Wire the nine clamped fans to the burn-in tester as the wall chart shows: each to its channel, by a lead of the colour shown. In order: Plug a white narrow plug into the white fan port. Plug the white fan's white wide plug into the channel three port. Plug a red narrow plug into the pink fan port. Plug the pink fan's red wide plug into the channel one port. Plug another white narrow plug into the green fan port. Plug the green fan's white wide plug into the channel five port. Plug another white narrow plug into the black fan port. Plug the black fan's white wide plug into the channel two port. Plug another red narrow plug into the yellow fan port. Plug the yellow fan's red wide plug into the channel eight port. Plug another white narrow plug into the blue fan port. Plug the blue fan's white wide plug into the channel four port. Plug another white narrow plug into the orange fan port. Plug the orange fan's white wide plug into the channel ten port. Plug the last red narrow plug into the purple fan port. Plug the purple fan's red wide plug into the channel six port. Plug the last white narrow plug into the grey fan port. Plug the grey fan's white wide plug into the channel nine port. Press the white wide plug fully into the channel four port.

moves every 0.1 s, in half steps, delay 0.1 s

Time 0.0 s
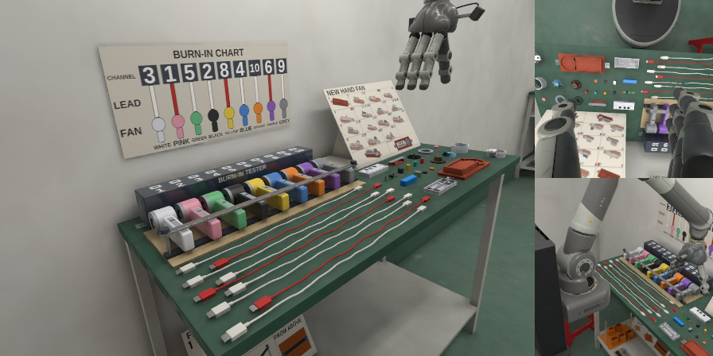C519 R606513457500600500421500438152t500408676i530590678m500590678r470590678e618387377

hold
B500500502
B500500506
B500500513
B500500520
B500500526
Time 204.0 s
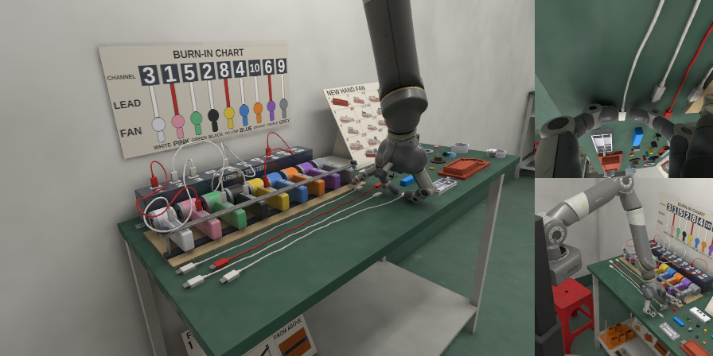C519 R582584433519593531438486577016t500479657i530625657m500519660r470622659e543431376

hold
R497506500t500498502
Rt500503502m500495500r500503498
hold
Rm500495500
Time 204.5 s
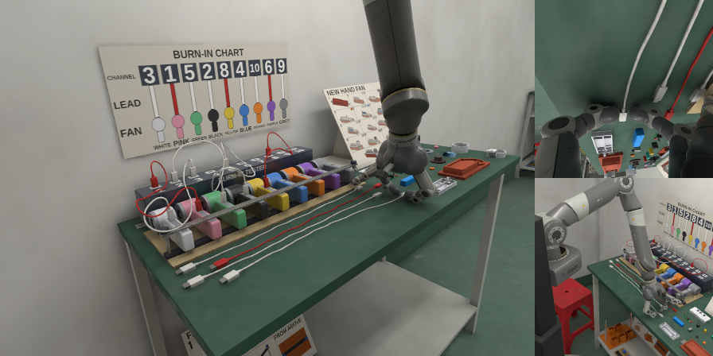C519 R583584433519593531438486577011t500482656i530625657m500517660r470623658e543431376

Rt500503501m500495500
R499506502m500495500
Rt500497502m500499500
Rt500499500i500498502m500497498r500498502
Rt500501499i500494505m500494496r500493506
R499506502i500493506
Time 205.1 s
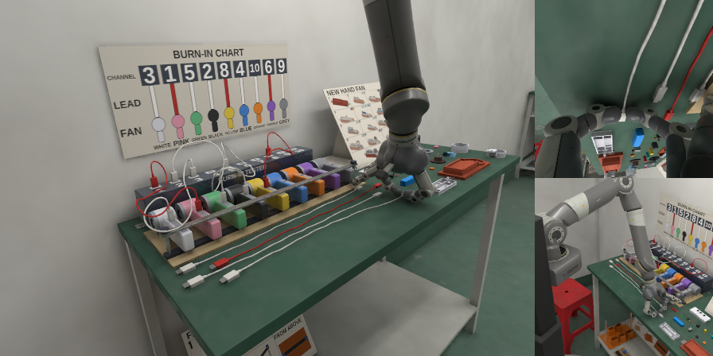C519 R582584433518593532438486577005t500484657i530625657m500513660r470624657e543431376

R499502502t500502500i500493506r500492506
R499496502i500492506r500492506
R500490500i500492506r500492506
R501484498t500503499i500492506m500496498r500492505
R498478499i500492505m500497499r500492505
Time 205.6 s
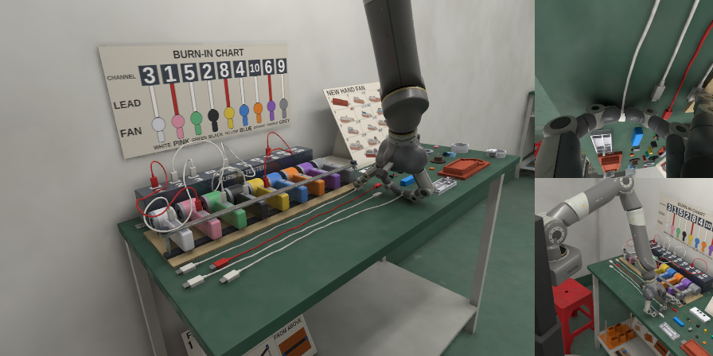C519 R582583433518593532438486577005t500483657i530615665m500511659r470613666e543430376

R500476500t500502499i500496503m500498499
R500482500i500499500r500498501
R500490500i500500499m500498499r500502499
Ri500502498r500503498
Ri500501499r500504498
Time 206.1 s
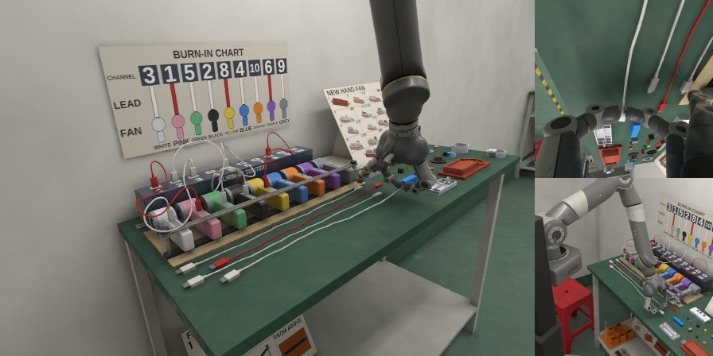C519 R582578433518593532438486577005t500483657i530608669m500512660r470606671e545425375

hold
hold
R504490498500502500500t500504498i500499501m500495498r500498501
R509478492499504502500i500493504m500494498r500496502
R517460486499506504500i500492505r500494504
R524446481499510507500t500504498i500492505r500492504
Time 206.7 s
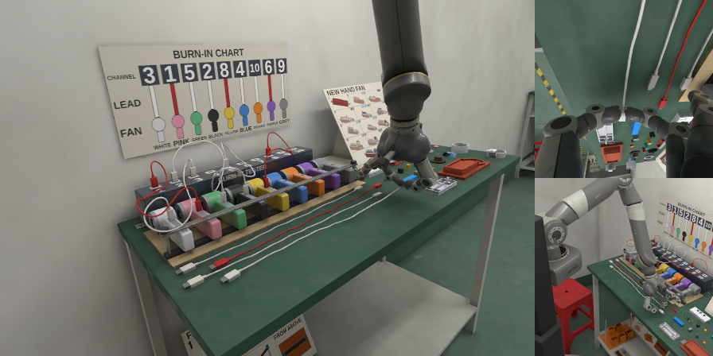C519 R583576432518593531439486578005t500483657i530608669m500512660r470608670e547422375

R531438476499514507500t500505498i500492504m500493496r500492504
R537436471498516509500t500506497m500491495r500495503
R543438465500520513500t500507496m500490494r500495502
R549442460500524516500t500508496i500497501m500488494
R555444457499526517500t500508495m500487492
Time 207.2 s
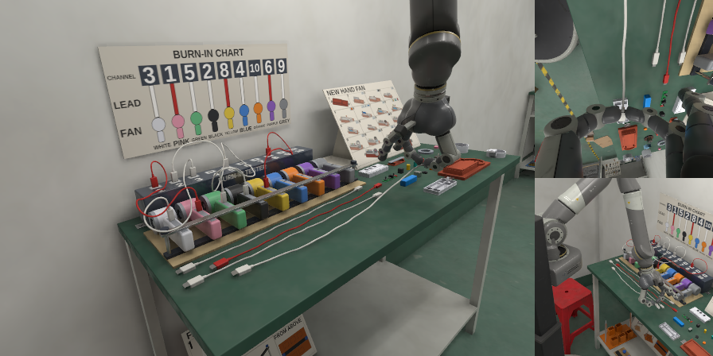C519 R592559425514595529452481586005t500484657i530597675m500512661r470599675e562403372

R554446454499528517500t500509495m500486492r500498501
R538452461499528520500
R510460472501526524500
R471474494504522527500e570470483
R433484511505518528500
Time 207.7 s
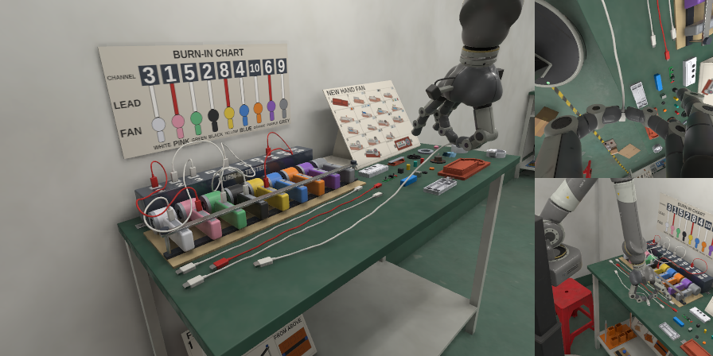C519 R602545414504596527480474594004t500484658i530595676m500512661r470594676e590385365

R411492519505518531500
R405492522507518532500
R405492522507516532500
R404494524508516531500
R404494524510516532500
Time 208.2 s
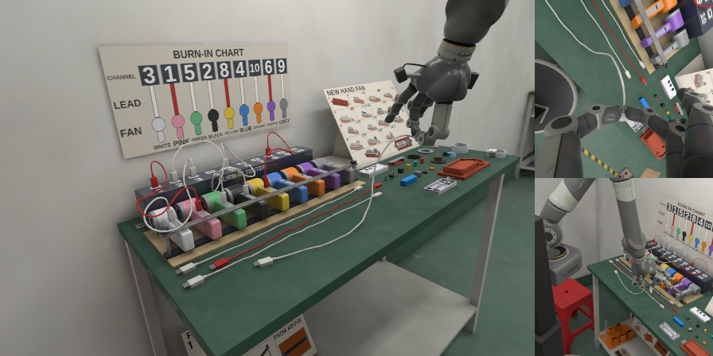C519 R579542419482592534505466594004t500484658i530595676m500512661r470594676e594384365

R403494522510516532500
R403492522508516533500e470520517
R403494522508516533500e468522520
R404494524510516532500e469526524
R407496523508516531500
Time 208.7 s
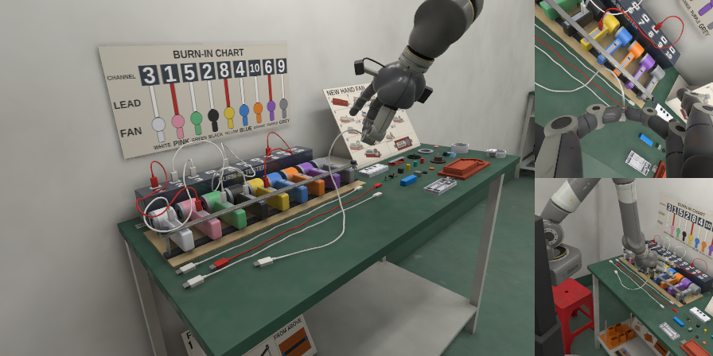C519 R552539426463581545530464588004t500484658i530595676m500512661r470594676e587388369

R413502523508518531500
R417508521510518532500
R424514522510516532500
R432520524508516531500
R441526523507516532500
